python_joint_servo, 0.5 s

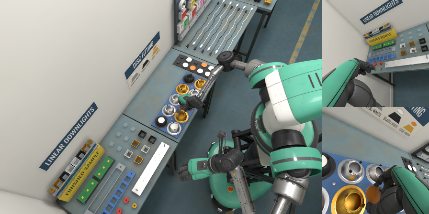R joints 53 53 -68 116 30 -107 113, 445 -252 75, -1 0 -100, 51 -86 0, 22, tips 15 21 125, 15 73 125, 6 44 72, -9 40 64, -21 39 58. L joints 76 61 -35 128 73 -107 53, 413 220 387, 0 0 -100, -100 0 0, 96, tips 15 12 123, 21 -106 124, 4 -106 125, -13 -107 122, -28 -104 102. Torso joints 290. Base. Camera 488 451 1318, 7 -49 -87, -100 -2 -7
right.servo_j([0.918, 0.919, -1.179, 2.033, 0.517, -1.861, 1.978])
right.gripper.move(0.022)
right.move_thumb(0.015, 0.021, 0.125)
right.move_index(0.015, 0.073, 0.125)
right.move_middle(0.006, 0.044, 0.072)
right.move_ring(-0.009, 0.040, 0.064)
right.move_little(-0.021, 0.039, 0.058)
left.servo_j([1.333, 1.072, -0.617, 2.240, 1.279, -1.860, 0.918])
left.gripper.move(0.096)
left.move_thumb(0.015, 0.012, 0.123)
left.move_index(0.021, -0.106, 0.124)
left.move_middle(0.004, -0.106, 0.125)
left.move_ring(-0.013, -0.107, 0.122)
left.move_little(-0.028, -0.104, 0.102)
torso.move(0.290)
base.move(0.000, 0.000, 0.000)

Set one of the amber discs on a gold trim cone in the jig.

right.servo_j([0.941, 0.791, -1.225, 1.947, 0.487, -1.891, 2.007])
right.gripper.move(0.008)
right.move_thumb(0.015, 0.024, 0.124)
right.move_index(0.015, 0.071, 0.125)
right.move_ring(-0.010, 0.040, 0.064)
left.servo_j([1.332, 1.073, -0.616, 2.240, 1.280, -1.858, 0.917])
